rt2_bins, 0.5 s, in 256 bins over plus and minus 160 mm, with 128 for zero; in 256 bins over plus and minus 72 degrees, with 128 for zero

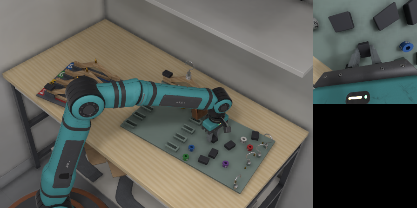R 579 -493 24, 0 0 -100, -92 39 0, 29. Camera -612 -798 1376, 65 32 -69, 46 -89 3

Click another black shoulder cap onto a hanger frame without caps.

0 128 138 181 128 128 130 255
